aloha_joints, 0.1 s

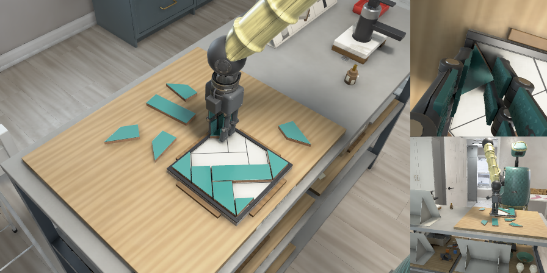R joints 142 9 15 111 -28 -36 118, 693 -156 916, 0 0 -100, -100 -2 0, 26. Torso joints 587. Base. Camera 244 398 1675, 45 -49 -74, -72 -69 2
[2.472, 0.158, 0.256, 1.937, -0.480, -0.630, 2.060, 0.23, 0.587, 0.000, 0.000, 0.000]

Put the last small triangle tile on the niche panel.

[2.471, 0.157, 0.257, 1.937, -0.479, -0.630, 2.060, 0.34, 0.587, 0.000, 0.000, 0.000]
